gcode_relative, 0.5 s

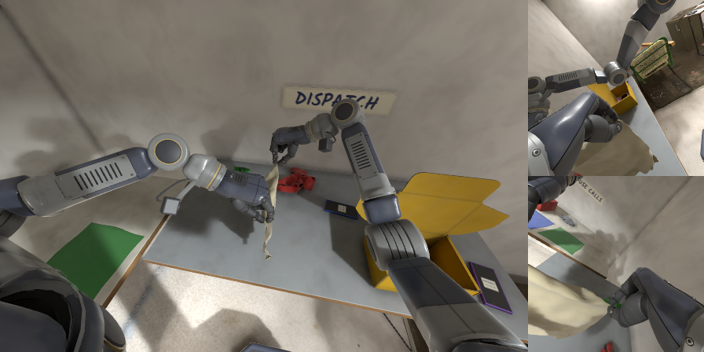R 594 62 317, 5 29 -95, 14 94 30, 0, tips 14 33 124, 17 47 124, 7 45 62, -10 43 56, -22 42 51. L 370 66 315, 2 -30 -95, -6 95 -30, 0, tips 15 -47 123, 16 -62 125, 7 -45 63, -10 -43 56, -22 -42 51. Base. Head 10 42. Camera 117 16 683, 73 13 -67, 17 -98 0

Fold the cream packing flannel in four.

T1 G91 G1 X0.8 Y1.0 Z9.0 A0.7 B-0.2 C0.0 S0.0
T2 G91 G1 X0.3 Y0.2 Z9.2 A0.0 B0.0 C0.0 S0.4
